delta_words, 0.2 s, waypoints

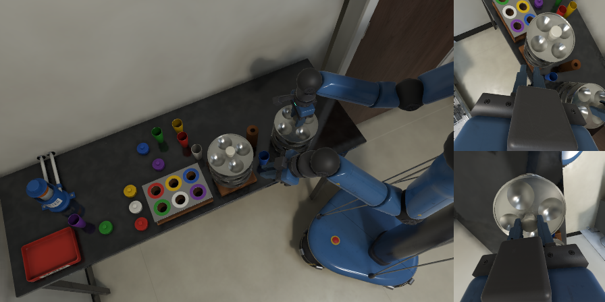R 223 1053 624, 0 100 0, 28 0 -96, 32. L 96 989 395, -62 76 19, 25 -4 97, 14. Base. Camera 1234, -3 90 43, 100 3 0

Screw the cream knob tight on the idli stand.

R right 0 cw 5 open 10 L right 0 B500500500
